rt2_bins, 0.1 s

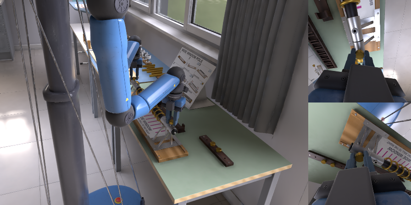R 338 22 152, 0 0 -100, -83 56 0, 24. L 192 539 154, 0 0 -100, -99 10 0, 24. Base. Camera 112 -982 781, 12 88 -46, 99 -12 4

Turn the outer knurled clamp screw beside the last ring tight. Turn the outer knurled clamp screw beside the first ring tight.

0 128 128 128 128 128 128 150 128 128 128 128 128 128 150 128 128 128
